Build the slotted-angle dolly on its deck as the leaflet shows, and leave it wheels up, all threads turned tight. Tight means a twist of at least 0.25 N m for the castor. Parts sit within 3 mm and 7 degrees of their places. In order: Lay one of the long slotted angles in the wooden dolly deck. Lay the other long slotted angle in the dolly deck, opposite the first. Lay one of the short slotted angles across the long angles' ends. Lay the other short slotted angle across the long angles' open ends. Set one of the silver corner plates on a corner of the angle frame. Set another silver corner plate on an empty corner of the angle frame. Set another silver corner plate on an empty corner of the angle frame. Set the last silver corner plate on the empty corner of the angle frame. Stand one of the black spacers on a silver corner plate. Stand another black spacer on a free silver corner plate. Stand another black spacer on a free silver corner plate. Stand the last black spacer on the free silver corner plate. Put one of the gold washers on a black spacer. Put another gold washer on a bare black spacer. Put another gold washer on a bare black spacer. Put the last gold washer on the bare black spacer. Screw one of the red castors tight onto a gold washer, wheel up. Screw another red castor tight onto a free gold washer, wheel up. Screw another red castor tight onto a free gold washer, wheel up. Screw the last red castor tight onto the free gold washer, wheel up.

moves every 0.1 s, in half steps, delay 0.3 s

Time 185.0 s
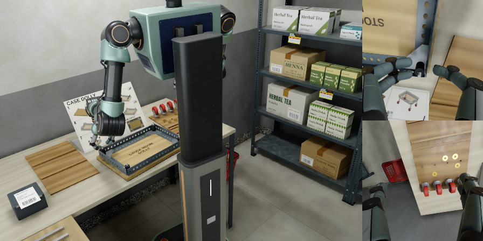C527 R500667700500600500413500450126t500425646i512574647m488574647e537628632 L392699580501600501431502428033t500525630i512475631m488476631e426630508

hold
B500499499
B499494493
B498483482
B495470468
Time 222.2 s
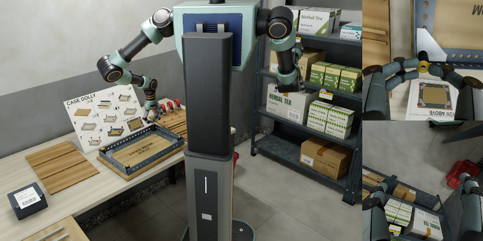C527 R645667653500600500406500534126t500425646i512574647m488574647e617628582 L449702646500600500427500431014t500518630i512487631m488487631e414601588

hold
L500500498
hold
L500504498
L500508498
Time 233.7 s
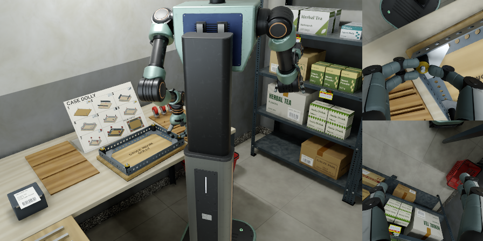C527 R645667653500600500406500534126t500425646i512574647m488574647e617627582 L487707606500600500403500476014t500518629i512487630m488487630e465611539

hold
Lt500498499i500501499m500501499
Lt500499500i500501500m500501500
Lt500501500i500499500m500499500
Lt500503500i500497500m500497500
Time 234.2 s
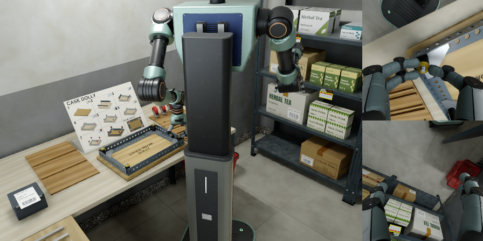C527 R645667653500600500406500534126t500425646i512574647m488574647e617627582 L487706606500600500403500476014t500518629i512487630m488487630e465611539

Lt500504500i500496500m500496500
Lt500508500i500491500m500490500
Lt500505500i500491500m500491500
hold
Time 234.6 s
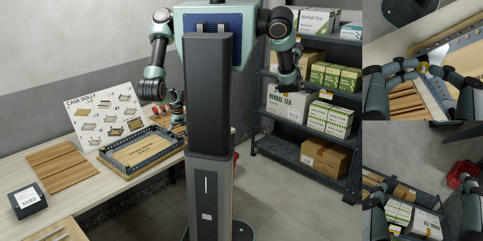C527 R645667653500600500406500534126t500425646i512574647m488574647e617627582 L487706606500600500403500476017t500519629i512486630m488486630e465611539

hold
hold
hold
hold
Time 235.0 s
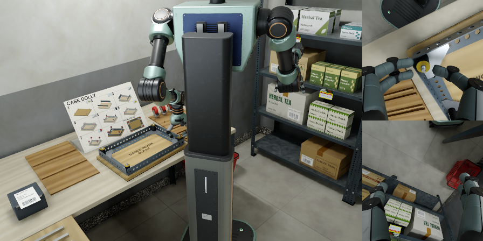C527 R645667653500600500406500534126t500425646i512574647m488574647e617627582 L487706606500600500403500476031t500525629i512477630m488477631e465611539

L498496498
L498480498
L498468498
L500468500
L500476498
hold
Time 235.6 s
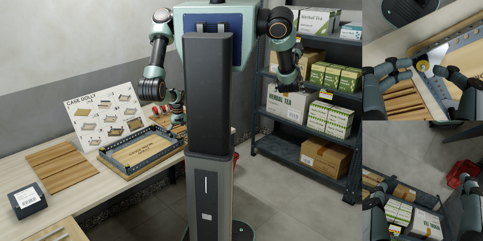C527 R645667653500600500406500534126t500425646i512574647m488574647e617627582 L487705606500600500403500476032t500525629i512476630m488476631e465610539

hold
hold
hold
hold
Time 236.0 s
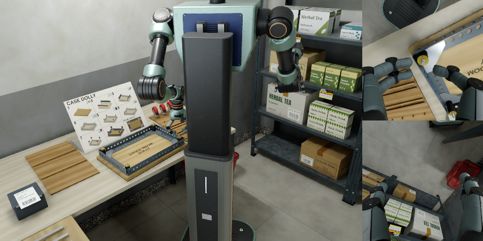C527 R645667653500600500406500534126t500425646i512574647m488574647e617627582 L487700606500600500403500476032t500525629i512476630m488476631e465608537

hold
L498500500
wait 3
Lt500502503i500497503m500497503
Lt500510510i500486511m500486511
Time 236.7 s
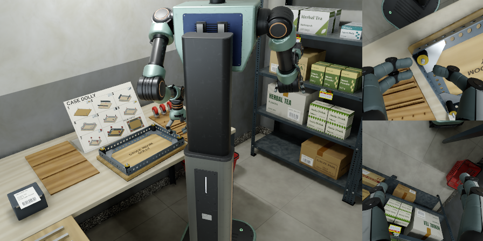C527 R645667653500600500406500534126t500425646i512574647m488574647e617627582 L487700606500600500403500476032t500525629i512476630m488476631e464609537

Lt500532518i500468517m500467517
Lt500542514i500459513m500458513
Lt500535507i500464506m500464506
hold
Lt500511498i500490499m500491499
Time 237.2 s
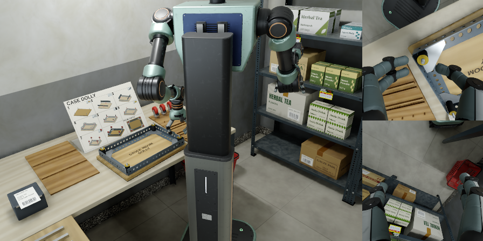C527 R645667653500600500406500534126t500425646i512574647m488574647e617627582 L487700606500600500403500476055t500536639i512463641m488463641e464609537

hold
hold
L498498502t500501500i500501500m500501500
L493496530500498500500t500488500i500509500m500509500
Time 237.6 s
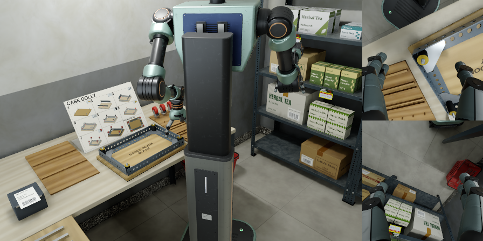C527 R645667653500600500406500534126t500425646i512574647m488574647e617627582 L487700606500600500403500476126t500571646i512427647m488427647e464609537

L489494563500494500500i500512500m500512500
L487492594500490500500t500489500i500511500m500511500
L484492613500488500500t500493499i500511499m500510499
L481490619498488500500t500494500i500511500m500510500
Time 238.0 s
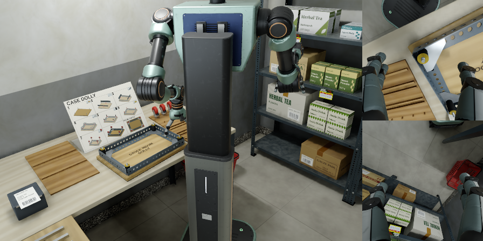C527 R645667653500600500406500534126t500425646i512574647m488574647e617627582 L486700610500600500403500475121t500569646i512431647m488431647e460613543

L481490617500488500500t500494500i500511500m500511500
L483488615500488500500t500494500i500512500m500511500
L485488615500488500500t500493500i500512500m500511500
L485488615500488500500t500493500i500511500m500511500
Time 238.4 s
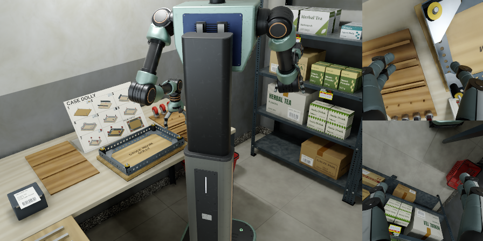C527 R645667653500600500406500534126t500425646i512574647m488574647e617627582 L484698631500600500405500468099t500560646i512444647m488443647e451622561

L483490619502488500500t500492500i500512500m500511500
L481490619502488500500t500492500i500512500m500512500
L483488619500486500500t500491500i500512500m500512500
L483488619500486500500t500491500i500512500m500512500
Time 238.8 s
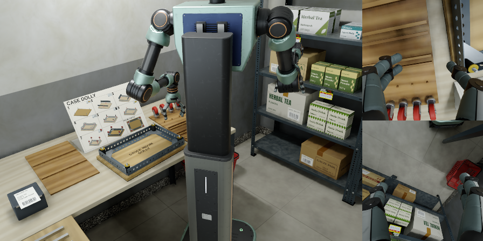C527 R645667653500600500406500534126t500425646i512574647m488574647e617628582 L480696656500600499408500460079t500552646i512457647m488456647e445628585

L483488619502488502500t500491500i500505500m500506500
L485488617502488502500t500488500i500505500m500506500
L486488612502488500500t500488500
L485490605502490500500t500498500
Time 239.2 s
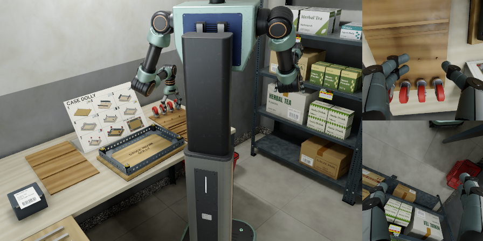C527 R645667653500600500406500534126t500425646i512574647m488574647e617628581 L476694682500600499413500451056t500542646i512470647m488469647e448629608

L486492592500490500500t500494498i500506498m500507498
L491502563t500496500i500501500m500501500
L494510536502496502500t500493499i500503499m500504499
L496510511t500490498i500506499m500505499
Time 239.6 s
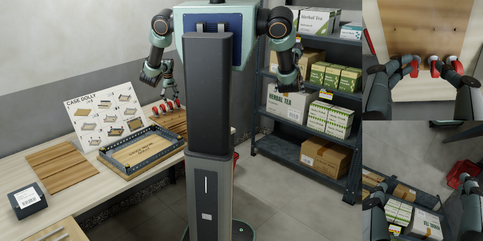C527 R645667653500600500406500534126t500425646i512574647m488574647e617628581 L473692706500600500417500444039t500531646i512474647m488474647e456625629

L498502500t500499500i500498500m500498500
Li500497501
hold
hold
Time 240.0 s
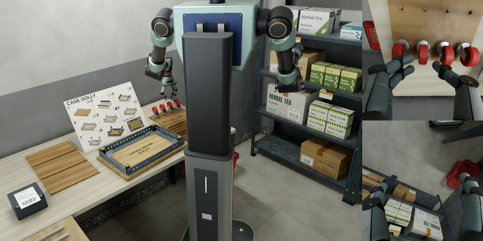C527 R645667653500600500406500534126t500425646i512574647m488574647e617628581 L471694716500600500419500441027t500523644i512479646m488480646e461622638

hold
L502498498
hold
L501496496
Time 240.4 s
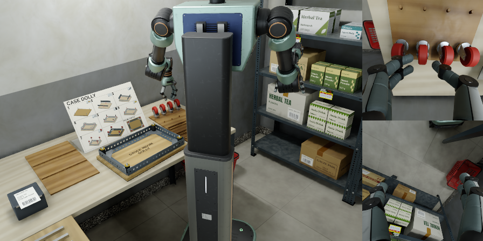C527 R645667653500600500406500534126t500425646i512574647m488574647e617628581 L471694716500600500419500441033t500526645i512475647m488476646e461622638

hold
hold
hold
L500518498
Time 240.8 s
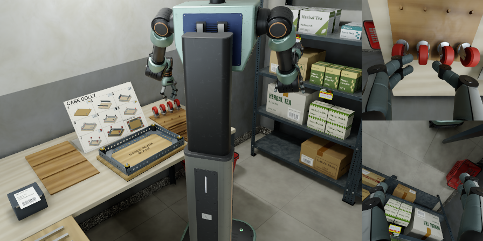C527 R645667653500600500406500534126t500425646i512574647m488574647e617628581 L472694716500600500419500441034t500526645i512475647m488475646e461622638

L498538498
L500542498
L500532500
L500518498
hold
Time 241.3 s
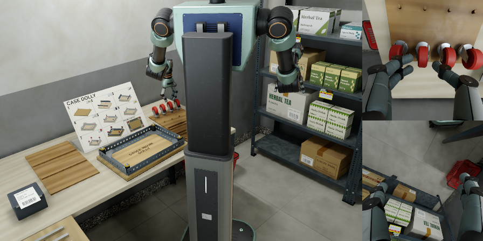C527 R645667653500600500406500534126t500425646i512574647m488574647e617628581 L471698716500600500419499441034t500526645i512475647m488475646e463622638

hold
hold
hold
Lt500496500i500505500m500503500
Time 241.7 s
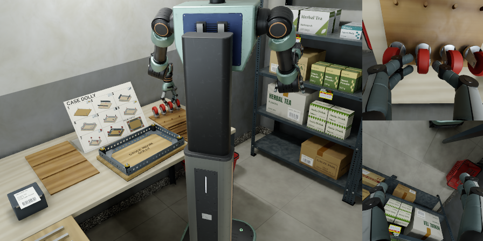C527 R645667654500600500406500534126t500425646i512574647m488574647e617628581 L471703716500600500419500441034t500526645i512475647m488475646e464622640

Lt500489500i500512500m500511500
Lt500489500i500512500m500511500
Lt500490500i500506500m500511500
Lt500501500m500505500
Lt500492497i500507497m500505498
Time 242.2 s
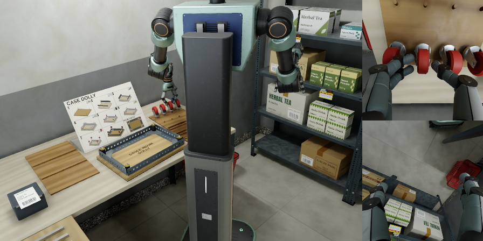C527 R645667653500600500406500534126t500425646i512574647m488574647e617628581 L471703716500600500419500441027t500523645i512479647m488478646e464622640

Lt500483492i500515494m500511495
Lt500477489i500518492m500515493
Lt500477489m500516493
L500492498t500477489i500519492m500517493
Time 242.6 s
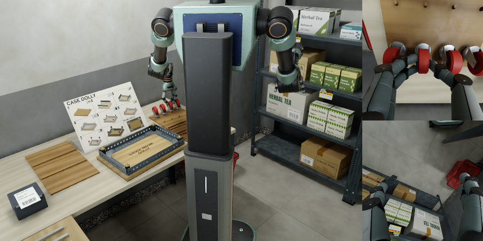C527 R645667653500600500406500534126t500425646i512574647m488574647e617628581 L471703716500600500419500441017t500519646i512484647m488485647e464622640

L500486498
L500480498
L500474498
L499454496
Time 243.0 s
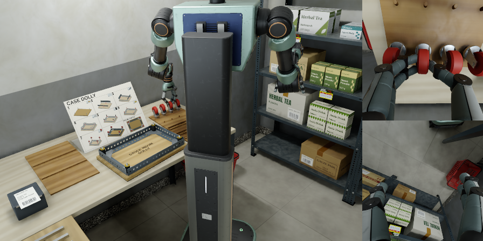C527 R645667654500600500406500534126t500425646i512574647m488574647e617628581 L471703716500600500419500441014t500516645i512485647m488485646e464622640

L498436490500498500500
L497434460500488498500
L496446423500476498500
L493458396500466500500
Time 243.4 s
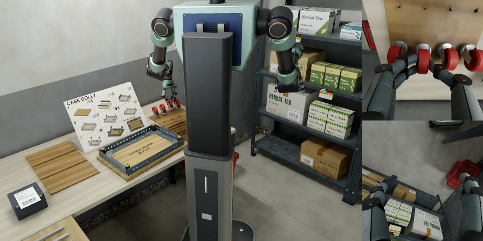C527 R645667654500600500406500534126t500425646i512574647m488574647e617628581 L471695716500600500419500441014t500516645i512485647m488485646e460622637

L493470383500462500500
L493478385498462500500
L496480401498468500500
L496484425498474498500
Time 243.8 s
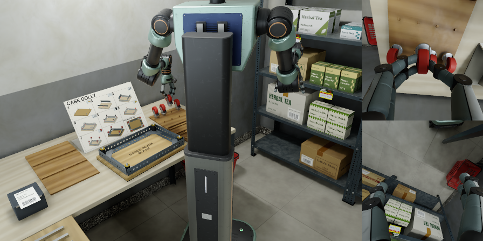C527 R645667654500600500406500534126t500425646i512574647m488574647e617628581 L471686703500600500429500430014t500516645i512485647m488485646e450624625

L498488447500482498500
L499494474500490500500
hold
hold
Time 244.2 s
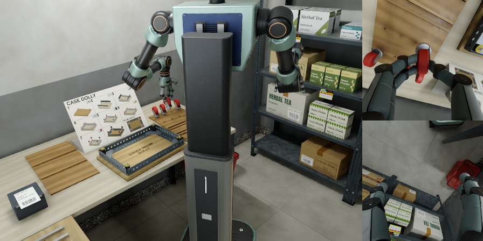C527 R645667653500600500406500534126t500425646i512574647m488574647e617628581 L469682682500600500448500415014t500516645i512485647m488485646e436621610

L500496498
B500500501
B499499507
B498498519
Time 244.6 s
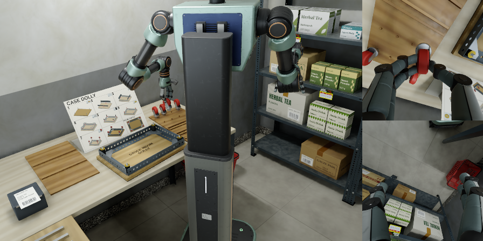C527 R645667654500600500406500534126t500425646i512574647m488574647e617628581 L469682679500600500452500413014t500516645i512485647m488485646e433620608

B497497533
B495496546
B494494556
B493493565
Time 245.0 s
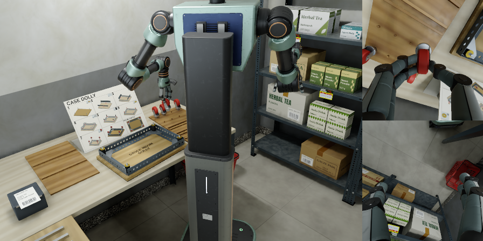C527 R643667656500600500405500532126t500425646i512574647m488574647e616628583 L467682677500600500454500411014t500516645i512485647m488485646e432620605

B493493572
B492493577
B492492577
B493492577
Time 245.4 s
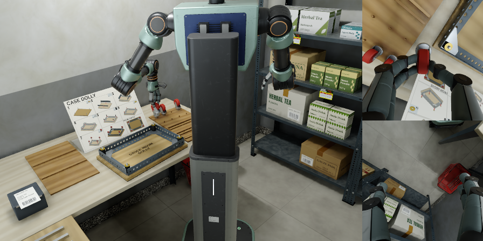C527 R627667669500600500401500517126t500425646i512574647m488574647e613628593 L450682662500600500468500405014t500516645i512485647m488485646e427620586

B494493570
B494494563
B494495554
B495496543
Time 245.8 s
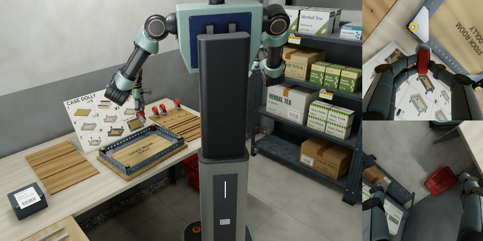C527 R602667684500600500400500494126t500425646i512574647m488574647e605628607 L431682638500600500490500400014t500516645i512485647m488485646e426620558

B497497530
B499498516
B501500508
B504501513
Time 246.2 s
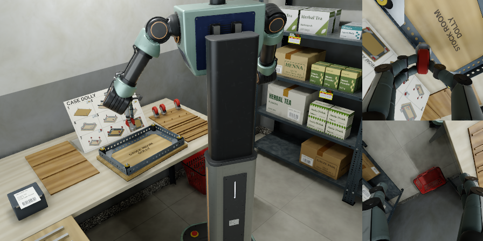C527 R580667692500600500403500477126t500425646i512574647m488574647e596628617 L420682616500600500508500400014t500516645i512485647m488485646e430620536

B508501525
B512502539
B516503551
B520504562
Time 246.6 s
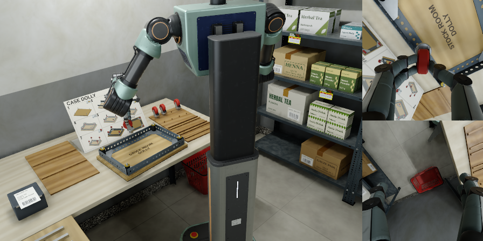C527 R576667694500600500404500474126t500425646i512574647m488574647e595628619 L419681613500600500511500401014t500516645i512485647m488485646e430620534

B522504569
B524504575
B524505576
B524505577
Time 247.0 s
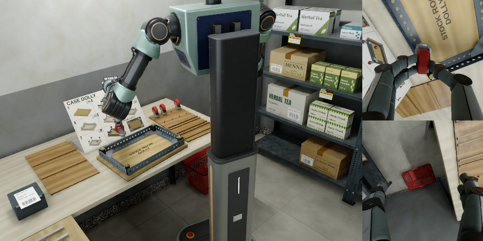C527 R553667703500600500408500460126t500425646i512574647m488574647e582627632 L408681601500600500525500403014t500516645i512485647m488485646e430620525

B523505575
B521504569
B519504561
B515503550
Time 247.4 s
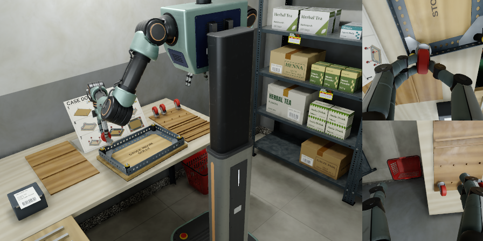C527 R513667712500600500419500441126t500425646i512574647m488574647e557628649 L395681581500600500546500411014t500516645i512485647m488485646e433620511

B512502539
Li500518493m500518492 B508501525
B504500512
hold
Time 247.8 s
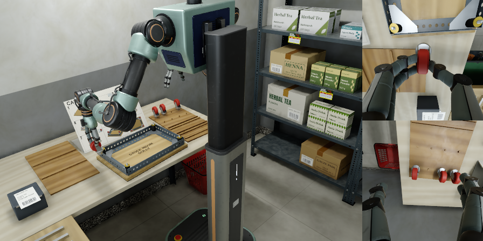C527 R480667712500600500431500427126t500425646i512574647m488574647e535628658 L387682561500600500561500421014t500516645i512485647m488485646e439620500

hold
hold
hold
hold
